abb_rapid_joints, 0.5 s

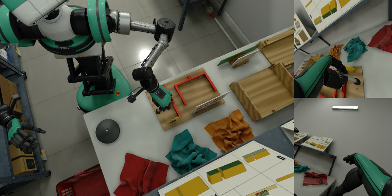R joints 70 67 -72 112 -135 -9 -131, 562 -95 1043, 42 74 -52, 54 26 80, 96, tips 15 -12 123, 21 106 124, 4 106 125, -13 107 122, -28 104 102. L joints 30 79 -7 118 51 -99 71, 463 448 1015, 0 1 -100, -65 -76 -1, 7, tips 16 -35 124, 23 -54 124, 7 -60 126, -10 -42 56, -22 -42 51. Torso joints 230. Base. Camera 687 364 1791, -33 3 -94, 9 100 0
T_ROB_R: MoveAbsJ [69.7,67.2,-72.4,111.9,-134.8,-9.1,-131.3], vmax, fine, tool0;
T_ROB_R: g_MoveTo 96.0;
T_ROB_R: Set_thumb [15.0,-12.0,123.1];
T_ROB_R: Set_index [21.1,105.7,124.2];
T_ROB_R: Set_middle [4.0,106.2,125.3];
T_ROB_R: Set_ring [-12.5,106.7,121.6];
T_ROB_R: Set_little [-28.1,104.4,102.2];
T_ROB_L: MoveAbsJ [30.2,79.2,-6.6,118.0,50.7,-99.0,70.6], vmax, fine, tool0;
T_ROB_L: g_MoveTo 6.5;
T_ROB_L: Set_thumb [16.2,-35.2,123.9];
T_ROB_L: Set_index [23.2,-53.9,123.8];
T_ROB_L: Set_middle [6.6,-59.6,125.8];
T_ROB_L: Set_ring [-10.4,-42.0,56.2];
T_ROB_L: Set_little [-22.0,-42.0,50.8];
Set_torso [229.7];
Set_base [0.0,0.0,0.0];

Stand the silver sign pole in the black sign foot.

T_ROB_R: MoveAbsJ [69.8,67.2,-72.4,112.0,-134.8,-9.1,-131.3], vmax, fine, tool0;
T_ROB_R: Set_thumb [14.9,-11.9,123.1];
T_ROB_R: Set_index [21.1,105.6,124.3];
T_ROB_R: Set_middle [3.9,106.2,125.3];
T_ROB_R: Set_ring [-12.6,106.7,121.6];
T_ROB_L: MoveAbsJ [50.9,65.8,-20.3,111.6,40.9,-110.5,68.8], vmax, fine, tool0;
T_ROB_L: g_MoveTo 0.0;
T_ROB_L: Set_thumb [15.7,-44.7,121.0];
T_ROB_L: Set_index [22.9,-53.4,123.1];
T_ROB_L: Set_middle [6.0,-50.8,121.8];
T_ROB_L: Set_ring [-10.6,-42.0,56.1];
T_ROB_L: Set_little [-21.6,-42.0,50.7];
Set_base [-0.1,0.0,0.0];
